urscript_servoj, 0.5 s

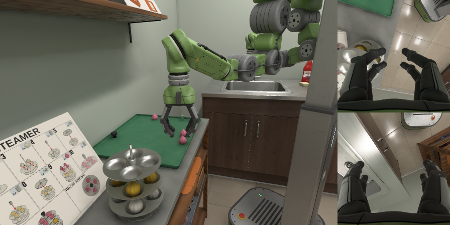R joints 24 -32 92 59 105 165 -9, 401 -349 213, 1 1 -100, 0 100 1, 126, tips 18 -74 147, 18 74 147, -18 74 147, -18 -74 147. L joints 84 -1 78 37 118 150 77, 120 653 217, 1 1 -100, -73 -68 -1, 34, tips 19 25 147, 18 -25 146, -18 -25 146, -18 25 146. Torso joints 761. Base. Camera -299 1072 490, 70 -63 -33, -68 -73 -5
servoj([0.4198, -0.5617, 1.5976, 1.0281, 1.8312, 2.8777, -0.1585]) # right
rq_move(0) # right
set_thumb([0.018, -0.074, 0.147]) # right
set_index([0.018, 0.074, 0.147]) # right
set_middle([-0.018, 0.074, 0.147]) # right
set_ring([-0.018, -0.074, 0.147]) # right
servoj([1.4679, -0.0183, 1.3540, 0.6455, 2.0652, 2.6128, 1.3448]) # left
rq_move(187) # left
set_thumb([0.019, 0.025, 0.147]) # left
set_index([0.018, -0.025, 0.146]) # left
set_middle([-0.018, -0.025, 0.146]) # left
set_ring([-0.018, 0.025, 0.146]) # left
set_torso([0.761])
set_base([0.000, 0.000, 0.0000])

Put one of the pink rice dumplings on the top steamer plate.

servoj([0.4254, -0.5692, 1.6012, 1.0332, 1.8342, 2.8775, -0.1638]) # right
servoj([1.4712, -0.0268, 1.3643, 0.6469, 2.0637, 2.6167, 1.3381]) # left
set_ring([-0.018, 0.025, 0.147]) # left
set_base([-0.004, -0.002, 0.0044])
